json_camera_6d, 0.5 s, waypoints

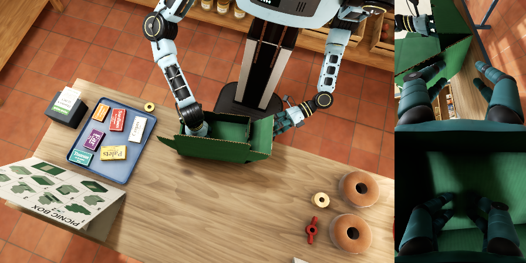R 9 21 1144, 13 36 92, 98 9 -17, 24, tips 19 -20 131, 19 20 131, -19 20 131, -19 -20 131. L 286 -10 1112, -85 48 21, 34 21 92, 51, tips 18 34 131, 19 -33 131, -19 -34 131, -19 34 131. Base. Camera 1960, -3 -34 -94
{"right": {"position": [0.009, 0.021, 1.144], "rotation": [0.149, -0.928, 0.341, 0.981, 0.095, -0.170], "gripper": 0.024, "thumb": [0.019, -0.020, 0.131], "index": [0.019, 0.020, 0.131], "middle": [-0.019, 0.020, 0.131], "ring": [-0.019, -0.020, 0.131]}, "left": {"position": [0.286, -0.010, 1.112], "rotation": [-0.401, -0.850, 0.343, 0.344, 0.207, 0.916], "gripper": 0.051, "thumb": [0.018, 0.034, 0.131], "index": [0.019, -0.033, 0.131], "middle": [-0.019, -0.034, 0.131], "ring": [-0.019, 0.034, 0.131]}, "base": [0.000, 0.000, 0.000]}

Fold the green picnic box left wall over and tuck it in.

{"right": {"position": [0.010, 0.023, 1.154], "rotation": [0.148, -0.930, 0.337, 0.979, 0.089, -0.184], "gripper": 0.029, "thumb": [0.019, -0.025, 0.133], "index": [0.019, 0.020, 0.131], "middle": [-0.019, 0.020, 0.132], "ring": [-0.019, -0.023, 0.133]}, "left": {"position": [0.237, -0.007, 1.088], "rotation": [-0.099, -0.928, 0.359, 0.443, 0.282, 0.851], "gripper": 0.053, "thumb": [0.018, 0.034, 0.131], "index": [0.019, -0.035, 0.131], "middle": [-0.019, -0.034, 0.131], "ring": [-0.019, 0.034, 0.131]}, "base": [0.000, 0.000, 0.000]}
